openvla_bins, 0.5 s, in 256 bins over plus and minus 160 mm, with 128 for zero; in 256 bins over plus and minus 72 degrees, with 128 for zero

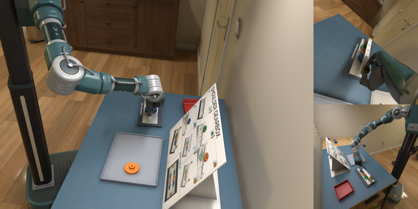R -25 36 1244, -6 82 56, 17 -55 82, 9, tips 18 30 106, 18 63 107, 7 45 63, -10 43 56, -22 41 51. Base. Camera 801, 7 -82 -57

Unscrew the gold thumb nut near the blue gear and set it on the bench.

115 108 113 126 145 140 0 128 128 128 128 128 128 128 128 128 128 128 128 128 128 128 128 128 128
